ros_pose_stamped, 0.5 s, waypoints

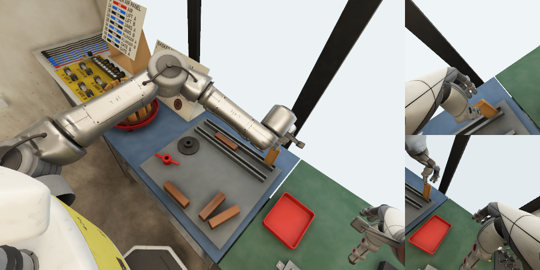R 558 -361 305, 0 0 -100, 100 0 0, 104, tips 9 -10 133, 25 112 135, 7 113 135, -11 113 131. L 767 -71 175, 0 0 -100, -100 -3 0, 30, tips 15 -27 134, 26 -74 135, 7 -74 135, -11 -43 71. Base. Camera 211 -175 782, 47 44 -77, 71 -70 3
right_pose: {position: {x: 0.5576, y: -0.3614, z: 0.3046}, orientation: {x: -0.707, y: -0.707, z: 0.001, w: 0.001}}
right_gripper: {position: 0.1037}
right_thumb: {thumb_x: 0.0088, thumb_y: -0.0100, thumb_z: 0.1331}
right_index: {index_x: 0.0249, index_y: 0.1123, index_z: 0.1349}
right_middle: {middle_x: 0.0065, middle_y: 0.1127, middle_z: 0.1353}
right_ring: {ring_x: -0.0114, ring_y: 0.1131, ring_z: 0.1313}
left_pose: {position: {x: 0.7666, y: -0.0708, z: 0.1755}, orientation: {x: -0.717, y: 0.697, z: -0.001, w: 0.001}}
left_gripper: {position: 0.0304}
left_thumb: {thumb_x: 0.0148, thumb_y: -0.0274, thumb_z: 0.1342}
left_index: {index_x: 0.0260, index_y: -0.0745, index_z: 0.1352}
left_middle: {middle_x: 0.0065, middle_y: -0.0736, middle_z: 0.1355}
left_ring: {ring_x: -0.0107, ring_y: -0.0434, ring_z: 0.0710}
base: {forward: 0.0000, left: 0.0000, turn_left: 0.000}

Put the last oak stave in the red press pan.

right_pose: {position: {x: 0.5578, y: -0.3614, z: 0.3045}, orientation: {x: -0.707, y: -0.707, z: 0.001, w: 0.001}}
left_pose: {position: {x: 0.7652, y: -0.0678, z: 0.1452}, orientation: {x: -0.720, y: 0.694, z: 0.000, w: 0.001}}
left_gripper: {position: 0.0140}
left_thumb: {thumb_x: 0.0164, thumb_y: -0.0354, thumb_z: 0.1341}
left_index: {index_x: 0.0260, index_y: -0.0647, index_z: 0.1353}
left_middle: {middle_x: 0.0065, middle_y: -0.0639, middle_z: 0.1353}
left_ring: {ring_x: -0.0107, ring_y: -0.0437, ring_z: 0.0715}
